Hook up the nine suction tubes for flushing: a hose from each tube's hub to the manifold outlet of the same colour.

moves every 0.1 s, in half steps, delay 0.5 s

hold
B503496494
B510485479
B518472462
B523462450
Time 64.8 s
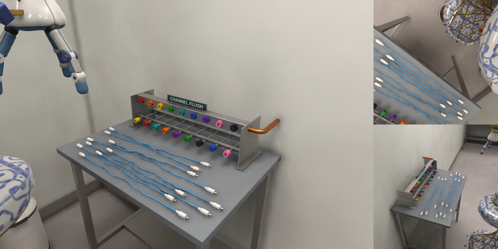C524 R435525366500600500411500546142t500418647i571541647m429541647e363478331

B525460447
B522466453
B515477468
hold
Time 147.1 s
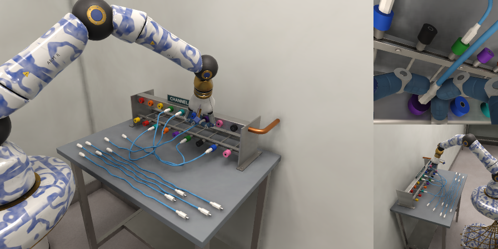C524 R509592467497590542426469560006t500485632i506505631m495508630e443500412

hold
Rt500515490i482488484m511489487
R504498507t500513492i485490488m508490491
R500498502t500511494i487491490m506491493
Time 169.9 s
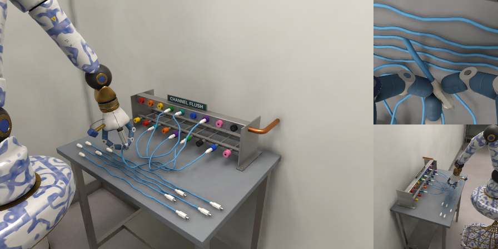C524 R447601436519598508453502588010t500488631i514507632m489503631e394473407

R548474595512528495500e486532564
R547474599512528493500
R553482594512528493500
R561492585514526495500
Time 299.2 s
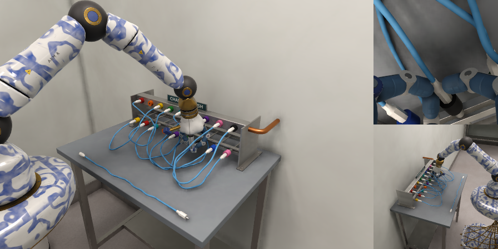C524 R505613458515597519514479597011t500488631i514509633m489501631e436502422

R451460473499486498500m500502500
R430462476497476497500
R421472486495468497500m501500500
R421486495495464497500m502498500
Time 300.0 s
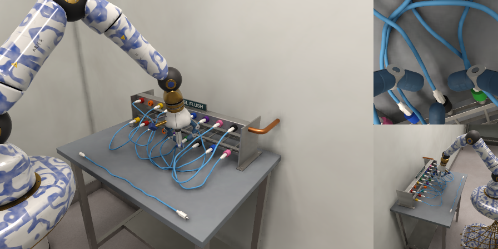C524 R491603451514597520502480598031t500478633i520511632m478515632e428490415

R423504510492462498500e467488502
R421504511494462499500e467488502
R421506511492462500500
R423504510492462500500
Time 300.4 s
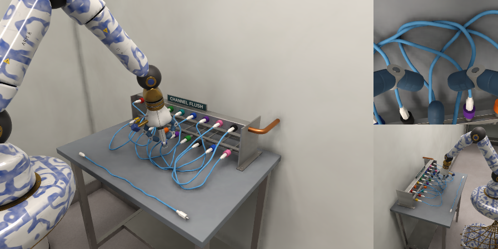C524 R474603452511597519474484595029t500478633i520511632m480512632e421483411

R423504512492462500500
R423504512492462500500
R423506512492464500500
R423504512492464500500
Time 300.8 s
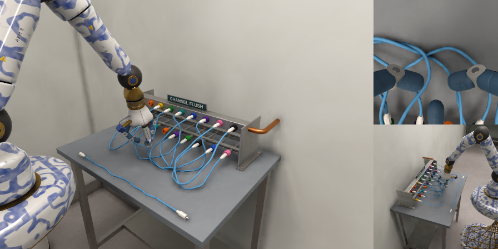C524 R457604454508598517447490584029t500478633i520511632m481511632e413479411

R421504509492462500500
R423506512492462500500
R423508512489464501500
R423510512489464501500
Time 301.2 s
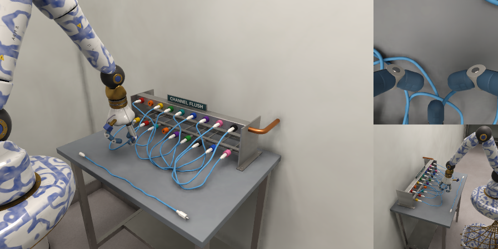C524 R440605457504599513425495566029t500478633i520511632m481511632e407478411

R418516513491466502500
R417522512491470502500
R427526511494482500500
R443526506498492501500e471514524
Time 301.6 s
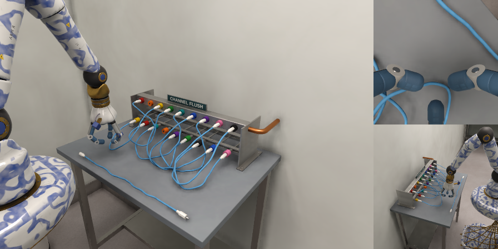C524 R423606459502600507409499542029t500478633i520511632m481511632e401477413

R468516502
hold
hold
hold
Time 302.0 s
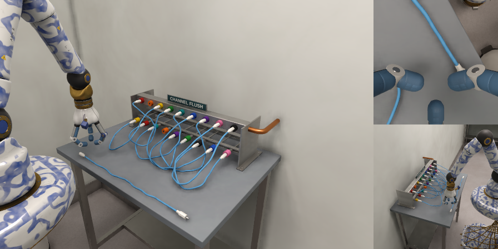C524 R405610461501600500402501520029t500478633i520511632m481511632e395479417

R498514500
R496530499500498500500
R496540499500496500500
R498540500502496500500
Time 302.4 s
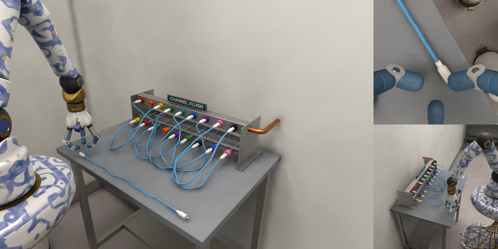C524 R400613462500600500402500518029t500478633i520511632m481511632e390481421

R500532500
R500522500
R500512500
hold
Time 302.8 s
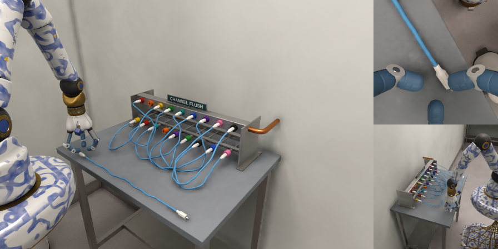C524 R399618462500600500401500517029t500478633i520511632m481511632e391483423

hold
Rt500502500i498499500m502499500
Rt500504500i496498500m504498500
hold
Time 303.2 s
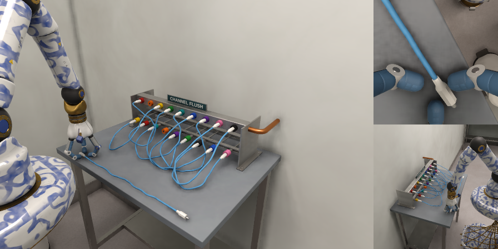C524 R399624462500600500401500516029t500478632i520511632m481511632e392487428

Rt500504500i496498500m504498500
Rt500503501i496498501m504498501
Rt500503501i499499501m504498501
Rt500503500i501501500m499500500
Rt500504500
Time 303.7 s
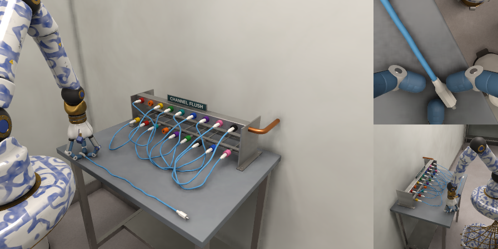C524 R399624462500600500401500516023t500481632i517510632m483510632e392487428

Rt500505500
Rt500499499i498499499m502499499
Rt500500499i495497498m506497498
Rt500501498i492495496m508496496
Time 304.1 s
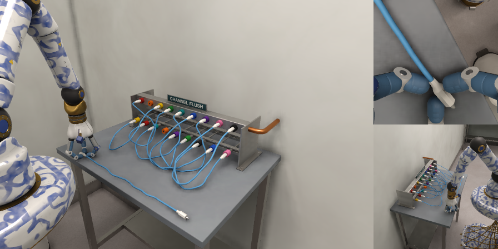C524 R399624462500600500401500516017t500484633i515508633m486508633e392487428

Rt500503498m506497497
hold
Rt500503498m505498497
hold
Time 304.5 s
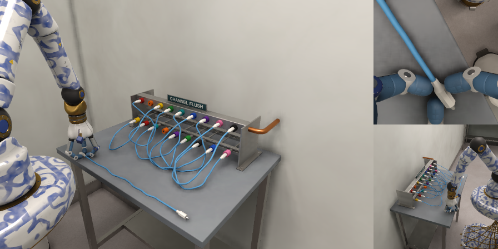C524 R399624462500600500401500516016t500487632i516509632m485508632e392487428

hold
R502480500t500504498i493497496m506498497
R508460502500502500500i492496496
R527446507500510498500m506498497
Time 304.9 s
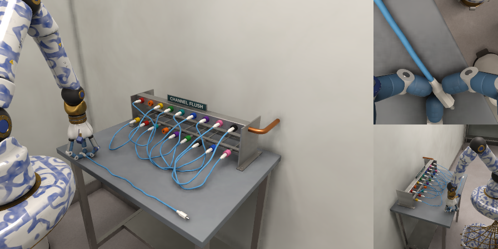C524 R399624462500600500401500516012t500487631i514508632m488506631e392487429

R546440514502520499500m506498497
R552440515502528499500
R550444513505534497500t500504498m506499497
R547444512505536497500
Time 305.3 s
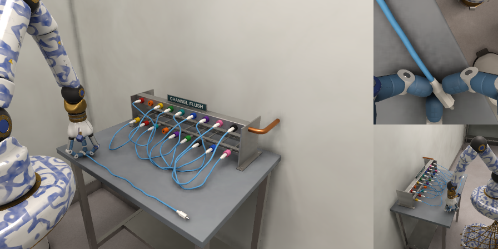C524 R399621462500600500401500516011t500488631i514508632m488505631e392486427

R543442511505536497500m506499497
R541440510505536497500i491495495
R537438507505536497500m506499497
R539438508507536498500e491486471
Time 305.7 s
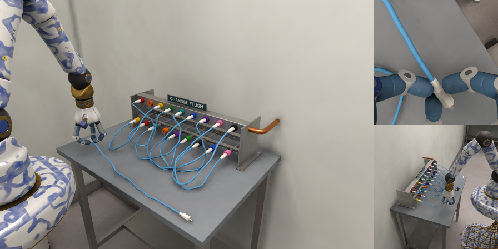C524 R409609465501600502405500532010t500489631i514508632m489504630e394480419

R541440508506536500500
R545448511506536500500
R553458511506536500500
R559484513506536500500
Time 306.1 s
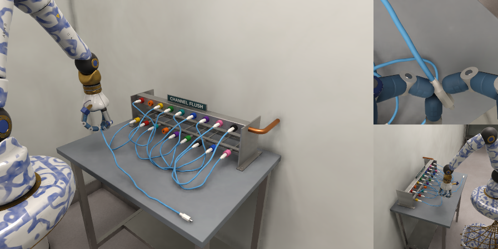C524 R418596467504600506418500557009t500490631i514508632m489504630e393476412

R563512514506536500500
R556536514506536500500
R549550510508536500500
R543558509508536500500
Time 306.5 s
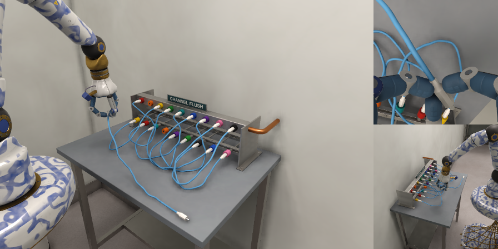C524 R427584469507599509436497577009t500490631i514508633m489504630e393473406

R541560508508536500500
R541558510510534500500
R542556513510534500500
R546554514510536500500
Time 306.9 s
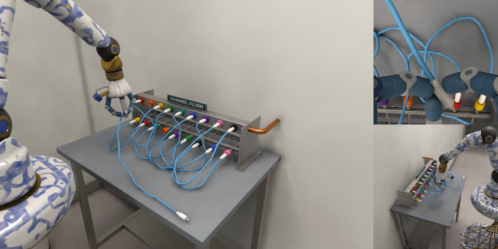C524 R440588472509599512459493591009t500490631i514508633m489504630e396476411

R548552516510534502500
R556548522510530502500
R561542528508524502500
R552530530504514499500
